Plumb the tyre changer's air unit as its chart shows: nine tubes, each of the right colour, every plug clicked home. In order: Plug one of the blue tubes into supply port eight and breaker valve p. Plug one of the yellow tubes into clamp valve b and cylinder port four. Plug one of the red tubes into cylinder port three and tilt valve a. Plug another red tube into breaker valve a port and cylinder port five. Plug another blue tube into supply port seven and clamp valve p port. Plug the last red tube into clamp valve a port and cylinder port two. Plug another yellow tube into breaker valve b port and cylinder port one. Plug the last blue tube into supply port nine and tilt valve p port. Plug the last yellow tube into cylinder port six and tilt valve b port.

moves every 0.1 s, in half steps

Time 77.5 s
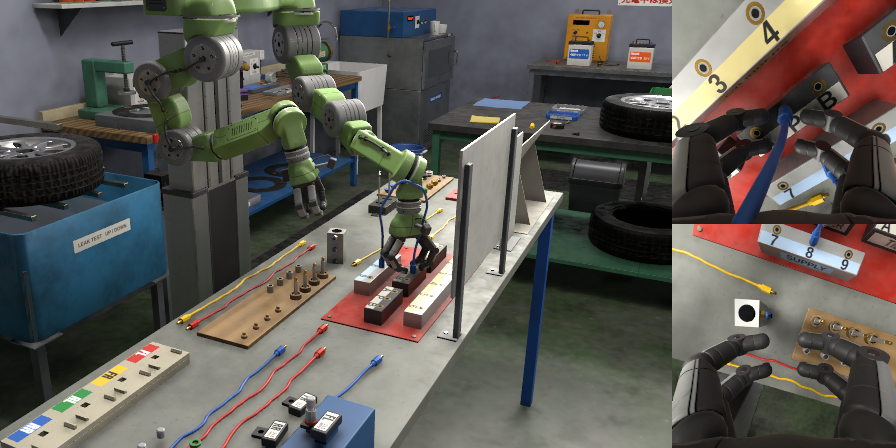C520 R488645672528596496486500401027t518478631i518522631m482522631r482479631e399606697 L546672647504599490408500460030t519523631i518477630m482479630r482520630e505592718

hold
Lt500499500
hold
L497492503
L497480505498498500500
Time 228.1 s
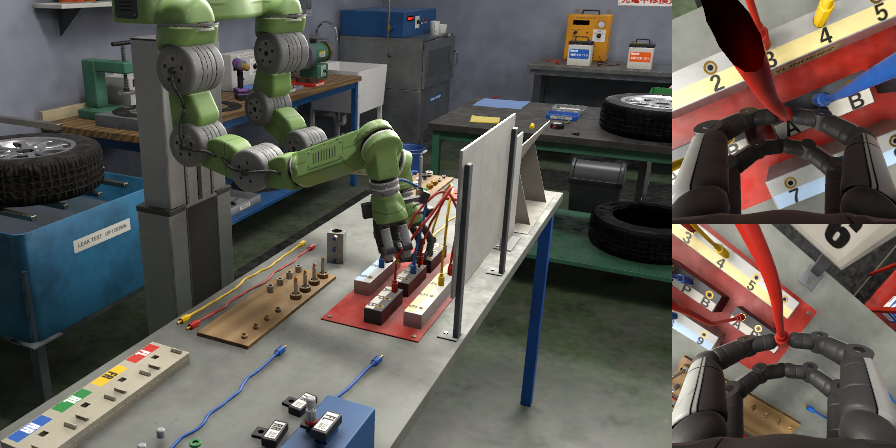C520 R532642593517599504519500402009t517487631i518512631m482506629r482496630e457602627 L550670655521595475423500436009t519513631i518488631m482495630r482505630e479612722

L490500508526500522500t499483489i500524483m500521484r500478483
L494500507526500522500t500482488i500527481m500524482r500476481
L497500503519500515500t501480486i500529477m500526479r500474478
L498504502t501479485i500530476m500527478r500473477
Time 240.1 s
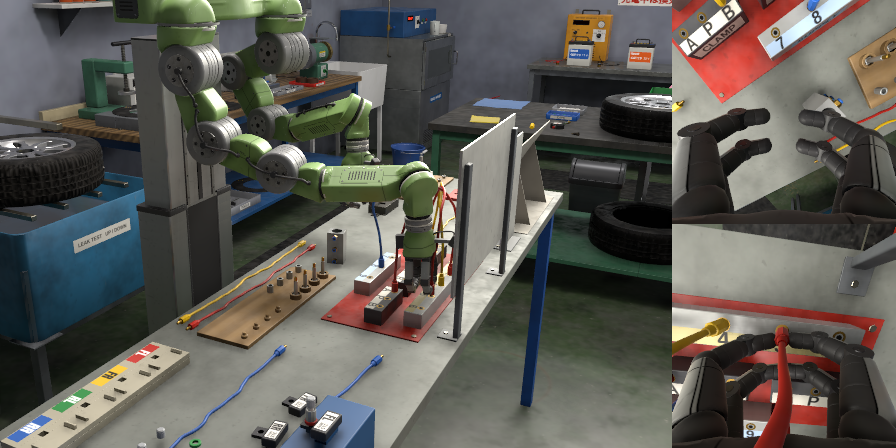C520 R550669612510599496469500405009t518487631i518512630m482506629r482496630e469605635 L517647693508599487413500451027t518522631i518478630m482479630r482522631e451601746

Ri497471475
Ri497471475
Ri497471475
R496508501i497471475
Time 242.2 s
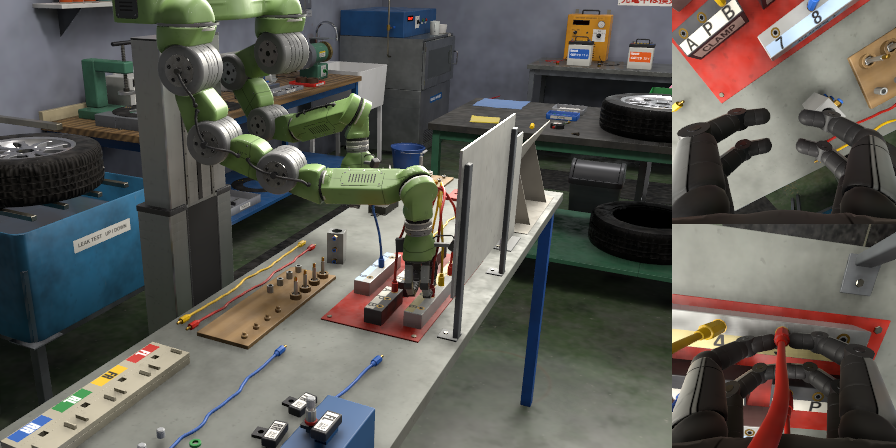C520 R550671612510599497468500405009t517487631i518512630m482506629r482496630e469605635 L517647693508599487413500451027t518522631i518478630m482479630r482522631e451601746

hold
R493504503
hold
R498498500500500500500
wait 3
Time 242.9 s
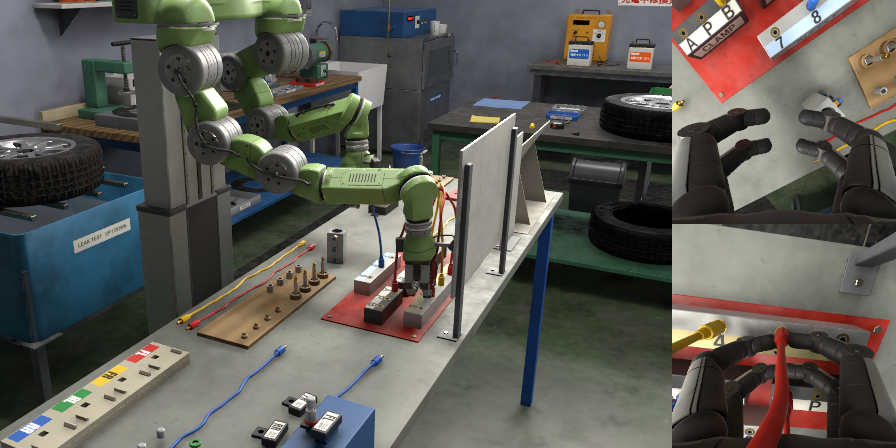C520 R550671612510599497468500405009t517486631i518511630m482506629r482496630e469605635 L517647693508599487413500451027t518522631i518478630m482479630r482522631e451601746

Rt501516489i500477484m500479485r500521484
R496502501t501506497i500491496m500492496r500508496
R493504503t500499500i500500501m500501500r500499500
Rt500498500i500501500m500502500r500498500
Rt500498500i500502500m500503500r500497500
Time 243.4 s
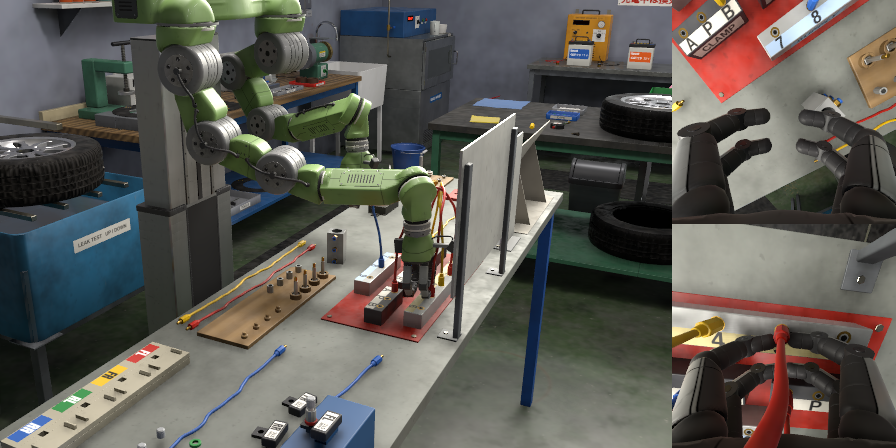C520 R549672612510599496468500405010t517486631i518511631m482507630r482494631e469605635 L517646693508599487413500451027t518522631i518478630m482479630r482522631e451601746

Rt500497500i500503500m500503500r500497500
Rt500495500i500506500m500507500r500493500
Rt500491500i500510500m500513500r500486500
Rt501495500i500507500r500487500
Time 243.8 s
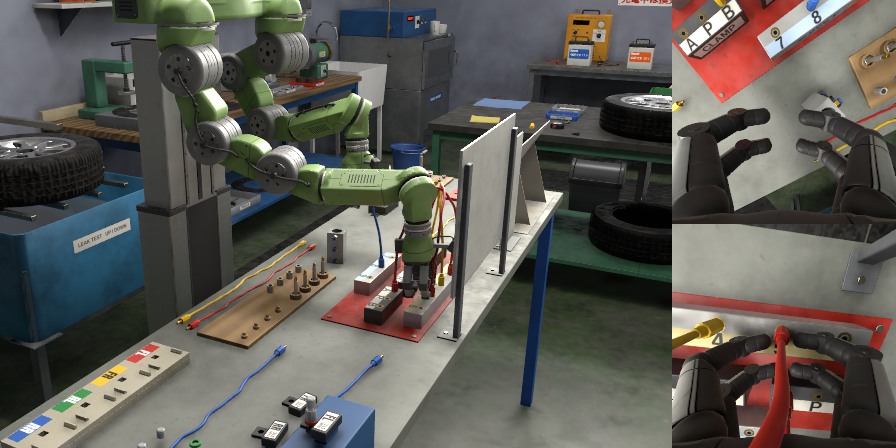C520 R550672612510599497468500405025t517478631i518519631m482516630r482485630e469605635 L517647693508599487413500451027t518522631i518478630m482479630r482522631e451601746

hold
Rt501501499
Rr500499500
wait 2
R498494500
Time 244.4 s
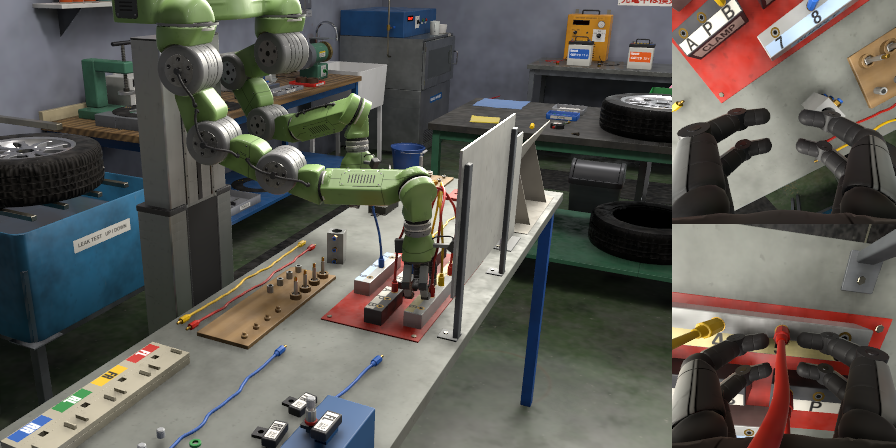C520 R550672612510599497468500405027t518478630i518521631m482522630r482478630e469605635 L517647693508599487413500451027t518522631i518478630m482479630r482522631e451601746

R494478501500498500500
R488458497498494498500
R479438483498484491500
R472428467497476487500
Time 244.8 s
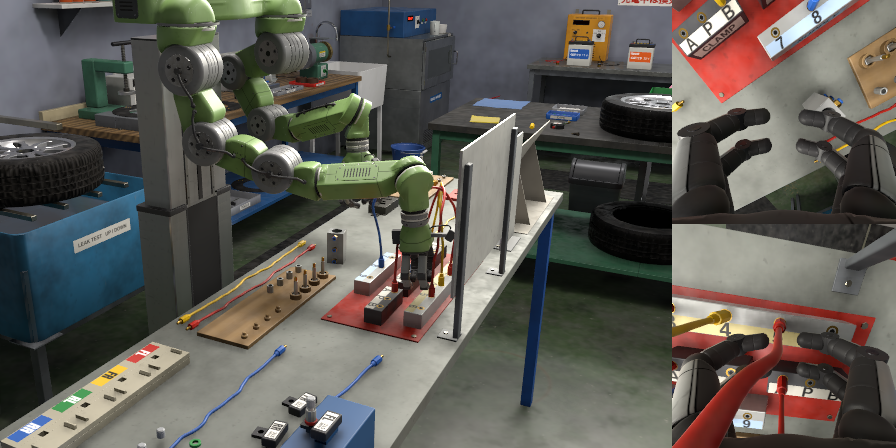C520 R548664610513599496474500404027t518478630i518521631m482522630r482478630e465605635 L517647693508599487413500451027t518522631i518478630m482479630r482522631e451601746

R475440466499470487500
R481458473502466490500
R488470479504464493500
R494476482504466493500
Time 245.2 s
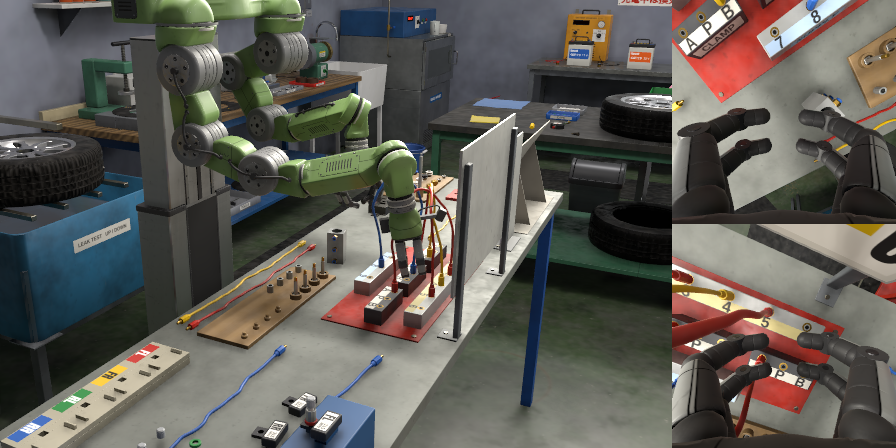C520 R544654605522598501498501400027t518478630i518521631m482522630r482478630e460605633 L517646693508599487413500451027t518522631i518478630m482479630r482522631e451601746

R496486491501478496500
hold
hold
hold
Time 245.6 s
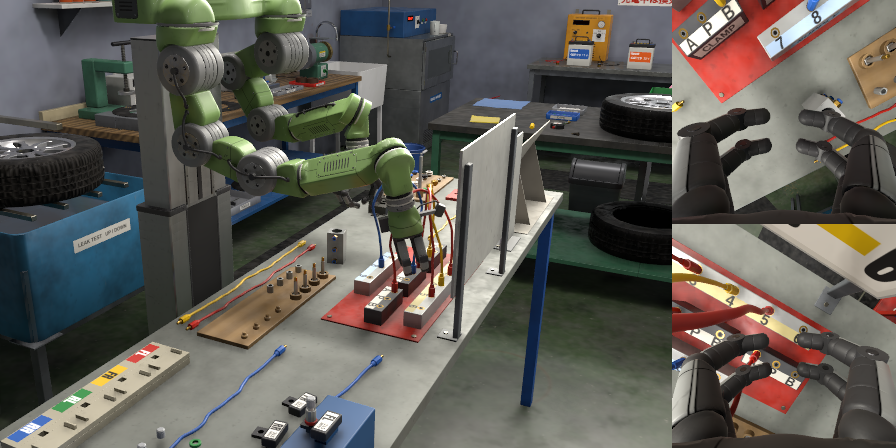C520 R544652603523597503507502400027t518478630i518521631m482522630r482478630e459605632 L517647693508599487413500451027t518522631i518478630m482479630r482522631e451601746

R494478492 L493500494500502500500
R487456483 L489502485
R479434467502498502500 L483504474498504500500
R465426453501494506500 L479506467498506500500
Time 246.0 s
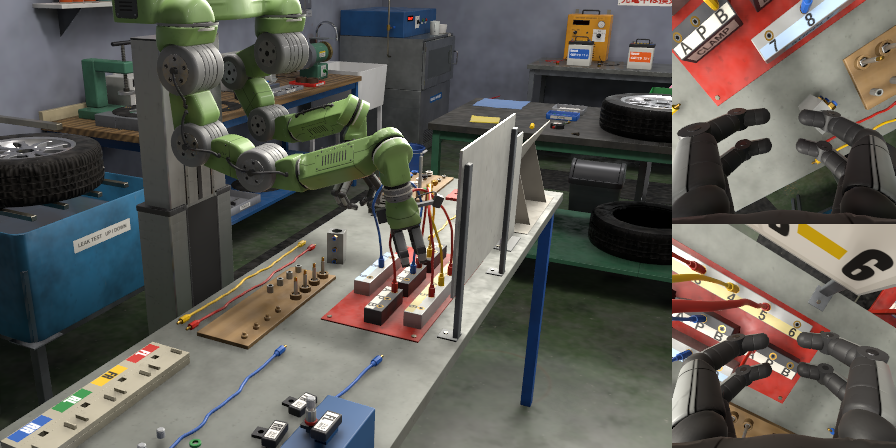C520 R542646601523597503507502400027t518478630i518521631m482522630r482478630e459602630 L515647691508599487412500452027t518522631i518478630m482479630r482522631e452601746

R450436438500490510500 L475506464498506500500
R440458429498488516500 L475506464498506500500
R433480426498486520500 L475506464498506500500
R429500425495482521500 L477506466498506500500
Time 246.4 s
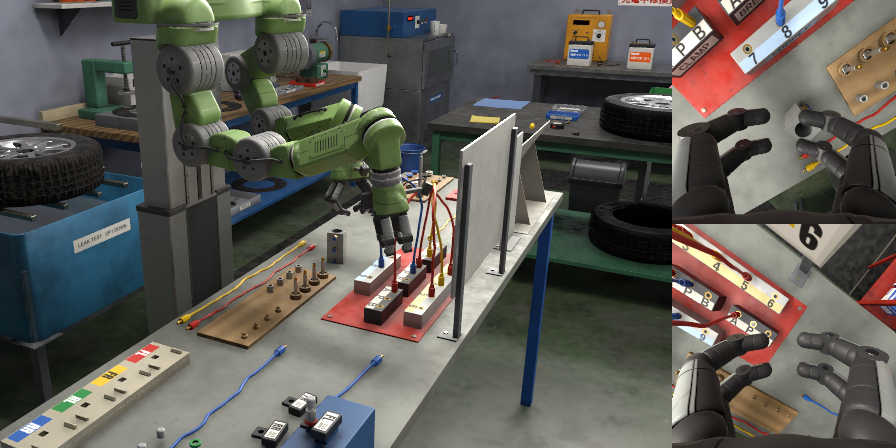C520 R532635587515599504515502401027t518478630i518521631m482522630r482478630e459594623 L511648683507599485410500456027t518522631i518478630m482479630r482522631e454602747

R427514424495480521500 L477506466498506500500
R428520427495482523500 L477506464496506499500
R428522429493482523500 L475506466498506500500
R427524430491482523500 L475504466498506500500
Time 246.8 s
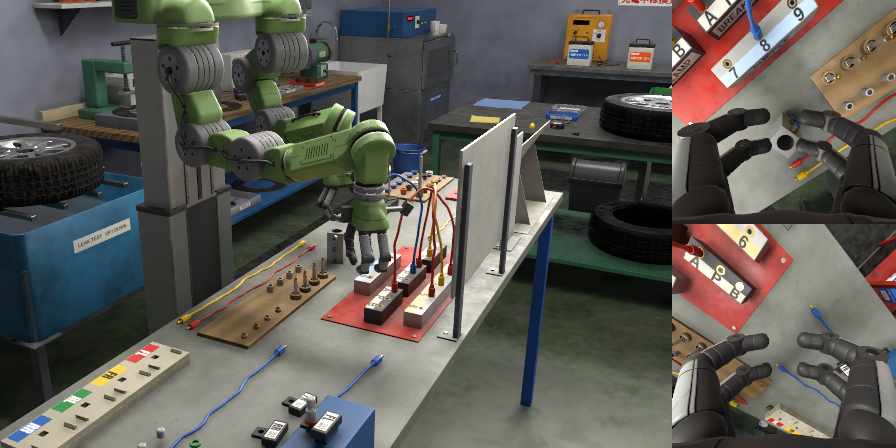C520 R514639569496600501529502404027t518478630i518521631m482522630r482478630e458593616 L505650674507598484408500460027t518522631i518478630m482479630r482522631e456603746

R427522430491480521500 L477504464496506499500
R428522429491480521500 L477506466496506499500
R428522429489482522500 L477506466498506500500
R430524429487482522500 L477506464498506500500
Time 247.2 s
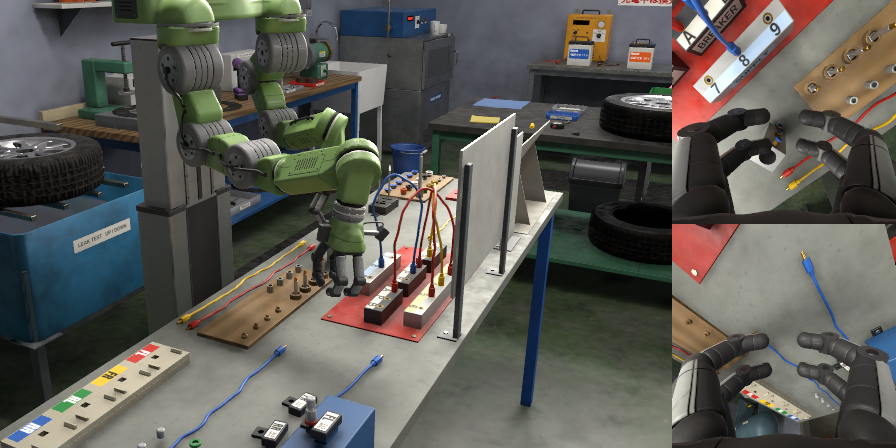C520 R498644553481598494542502409027t518478630i518521631m482522630r482478630e456596611 L501652666507598482407501464027t518522631i518478630m482479630r482522631e458603744

R430522429487480520500 L477506464498506500500
R429522431487480520500 L477506466498506500500
R429522431485482519500 L477506466496506501500
R429524431483480519500 L477506466496506501500
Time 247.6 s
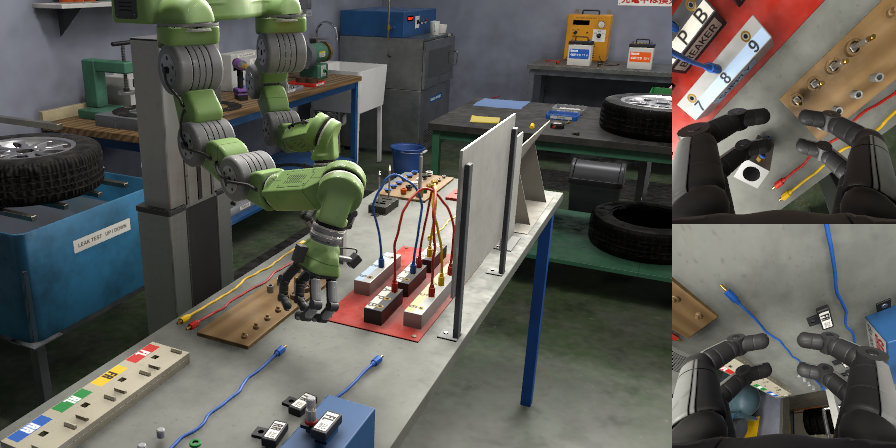C520 R483650537469593483554502416027t518478630i518521631m482522630r482478630e453602607 L496653658507598481405500468027t518522631i518478630m482479630r482522631e461604740

R430524429483480519500 L477504466498506500500
R429524431484480517500 L477504466498506500500
R430524429482480516500 L477506466498506500500
R430524429482480516500 L477506466498506500500
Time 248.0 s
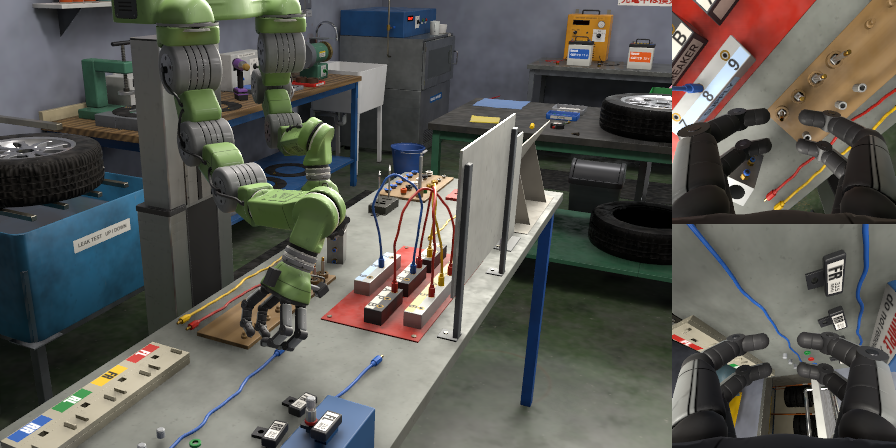C520 R468655521461586468565502424027t518478630i518521631m482522630r482478630e449607605 L491655650506598480404500472027t518522631i518478630m482479630r482522631e463605735

R430524429480480516500 L477504466496506499500
R429524431480478516500 L477506466496506501500
R429524431478478516500 L478506469498506502500
R429524431479478514500 L479504467498506500500
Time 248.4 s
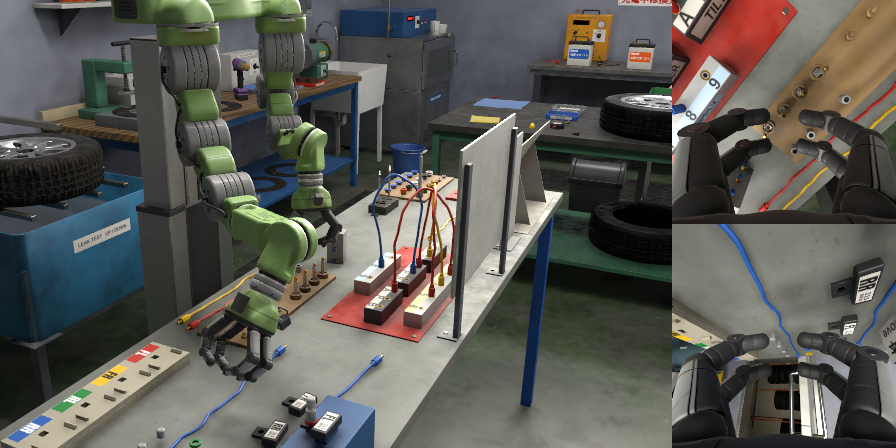C520 R454660507457578454574502433027t518478630i518521631m482522630r482478630e443612603 L487656643505597478403500476027t518522631i518478630m482479630r482522631e464605730

R429524431479478514500 L477504466496506499500
R431524431479480514500 L476506468496506499500
R445518445481482510500 L481504475498506500500
R459512462484486507500 L488502481
